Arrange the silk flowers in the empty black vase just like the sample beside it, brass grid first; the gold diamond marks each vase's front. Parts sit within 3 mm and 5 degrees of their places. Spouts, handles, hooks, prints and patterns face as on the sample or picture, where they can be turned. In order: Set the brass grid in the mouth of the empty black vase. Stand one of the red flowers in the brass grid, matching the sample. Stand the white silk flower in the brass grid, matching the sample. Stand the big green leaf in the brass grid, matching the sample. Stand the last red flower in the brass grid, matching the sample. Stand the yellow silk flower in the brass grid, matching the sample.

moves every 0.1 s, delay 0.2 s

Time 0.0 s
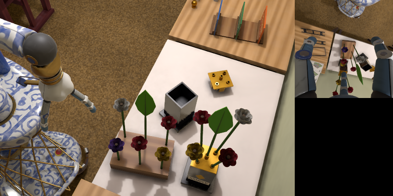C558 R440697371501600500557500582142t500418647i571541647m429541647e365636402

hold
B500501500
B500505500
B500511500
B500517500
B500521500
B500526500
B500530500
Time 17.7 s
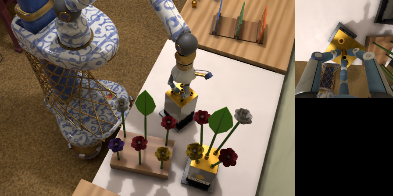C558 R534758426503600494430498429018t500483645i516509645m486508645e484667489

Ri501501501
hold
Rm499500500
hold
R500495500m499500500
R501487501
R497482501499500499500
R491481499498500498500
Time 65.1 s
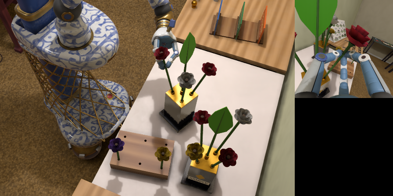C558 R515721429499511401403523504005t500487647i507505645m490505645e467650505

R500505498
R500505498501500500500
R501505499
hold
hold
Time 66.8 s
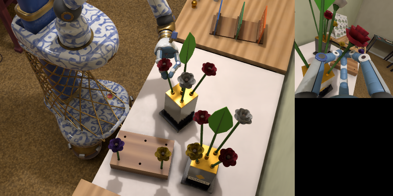C558 R518735428499514401403523504005t500487647i507505645m490505645e477658504

Rt500499500i501500500m499500500
Ri501500500m499500500
Rt500498500i502501500m498501500
Ri503501500m498501500
Rt500497500i504502500m496502500
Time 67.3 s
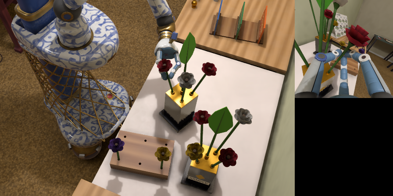C558 R518735428500514401403523504008t500485648i507506646m490506645e477658504

Rt500494499i508504500m493504500
Rt500495499i508504501m493504501
Rm496502501
Ri504501501
hold
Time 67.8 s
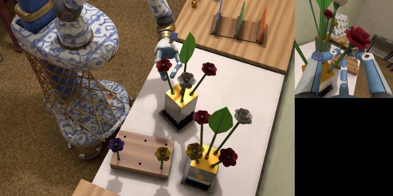C558 R518735428499514401403523504021t500480647i514509646m484509645e477658504

hold
R499500508
R498501516
R496502519499500500500
R494505517498501501500
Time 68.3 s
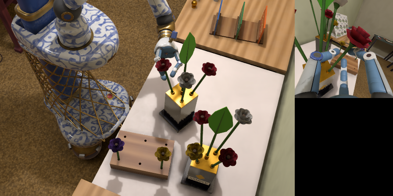C558 R517735430500514401403523503025t500479647i518510647m482510646e477658505

R486512507494501502500
R478518493491501503500
R472522479488500504500
R469525470487500504500
R473527463489499504500
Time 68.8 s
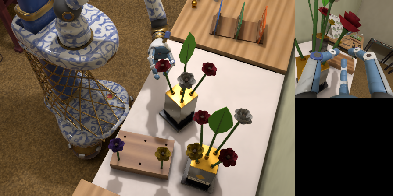C558 R508742431499500400402519501025t500479647i518510647m482510646e484666509

R478528458492498504500
R486528456496497505500
R494527455499495505500
R502526454502493505500
R508526453505493505500
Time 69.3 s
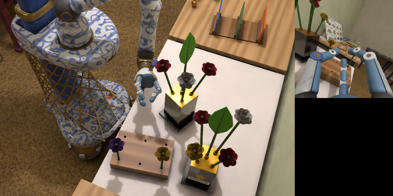C558 R498757408504486401401510495025t500479647i518510647m482510646e498690498

R512525454507492505500
R515524454508491505500e500516472
R516523454509491505500e498514472
R516521456508492505500
R514518462507493504500
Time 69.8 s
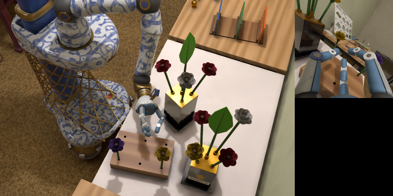C558 R504770385517496402402503483025t500479647i518510647m482510646e500700485

R512514469506494503500
R509508479504496502500
R505503488503498501500
R503500495
R501499498500499500500
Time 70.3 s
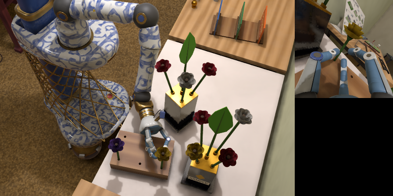C558 R511778368526507404404499473025t500479647i518510647m482510646e498705472

hold
hold
hold
R503499494499500500500
R505499488498500501500
R504500487
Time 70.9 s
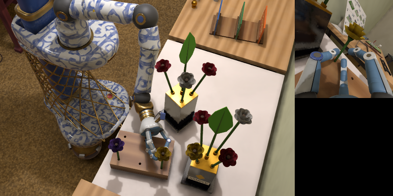C558 R511778368527507404404499473025t500479647i518510647m482510646e497705471

R502500490
R501499495
hold
hold
R500500500t500503500i497499500m501499501
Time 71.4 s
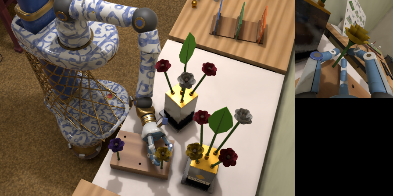C558 R513778362527506404404498473025t500479647i518510647m482510646e497708469

Rt500505500i495497500m503498501
Rt500505500m504498500
Rt500505500i495497500m505497500
Rt500505500i495497500m505497500
Rt500505500i495497500m505498500
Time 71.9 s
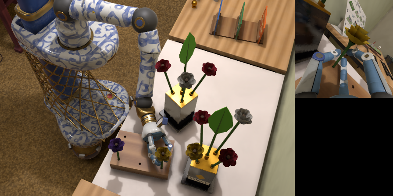C558 R513778362527506404404498473016t500484647i513508647m486508647e497708468

Rt500500499i499499500m505497500
Rt500503498i496497497m504497497
Rt500507496i492494494m507495495
Ri493495495m505496496
Rt500508497i495495497
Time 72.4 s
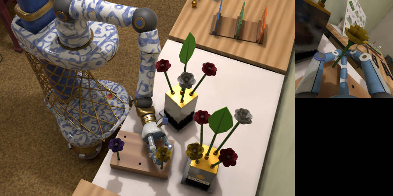C558 R513778362527506404404498473009t500485647i510506647m490506646e497708469

Rm502496499
Rt500506497i497495498
Ri497494498
hold
R500498500
R500491501
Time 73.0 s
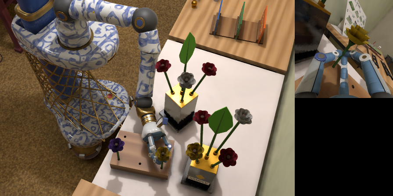C558 R513778362527506404404498473006t500487646i508506646m492506646e497708469

R500482501t500507497m501495498
R500473501
R499467501e497473510
R498465505500499500500
R497463510i499494498m501496499
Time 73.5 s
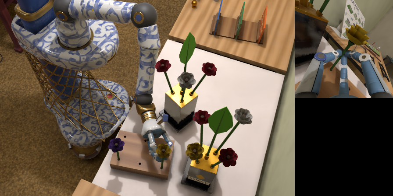C558 R513771363527506404404498472006t500486646i508505646m491505646e496701470

R494458515502498501500
R493452520503497502500
R491449523502497501500e476447524
R491449524502497501500e471449526
R491450524503497502500e463449526
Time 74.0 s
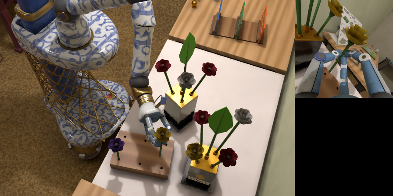C558 R510749370531509405405497469006t500486647i508505646m491505646e490679478

R491450524503497502500
R492449525502497501500
R493450526502497501500
R495452529502497501500
R498453532501497501500
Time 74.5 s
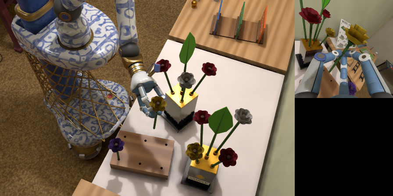C558 R506721383536514408407496463006t500486647i508505646m491505646e467651492

R502455534500496501500
R506459536499496501500
R510464539498496500500
R515468543497496500500
R519472545495496500500
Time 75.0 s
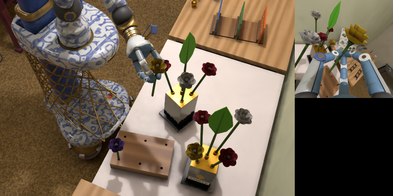C558 R505697401542517411410495457006t500486647i508505646m491505646e428636495

R523477546494496500500
R527484546493496499500
R530492546492496498500
R531504545492496498500
R530516541492496499500
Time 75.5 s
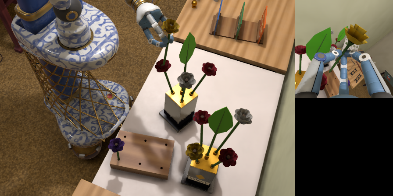C558 R516684426549509413414492450006t500486647i508505646m491505646e417636492

R525532531493496499500
R520545520495497499500e557513538
R514552510497498499500e559520539
R509554503498498500500
R505555497499499500500
